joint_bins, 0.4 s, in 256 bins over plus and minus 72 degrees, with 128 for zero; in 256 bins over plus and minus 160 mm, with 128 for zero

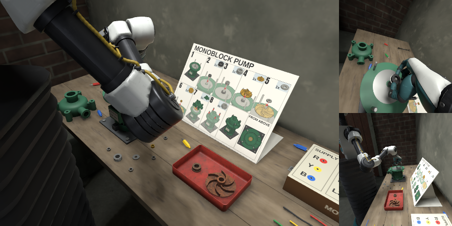R joints -11 40 128 43 -70 14, 381 -275 200, -4 17 -98, 97 24 0, 14, tips 18 26 107, 18 65 108, 7 45 63, -10 43 56, -22 42 50. Torso joints 443. Base. Camera -415 -436 592, 82 1 -57, 1 -100 -1

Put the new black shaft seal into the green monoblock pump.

128 126 127 127 128 126 0 128 128 128 128 128 128 128 128 128 128 128 128 128 128 128 128 128 128 128
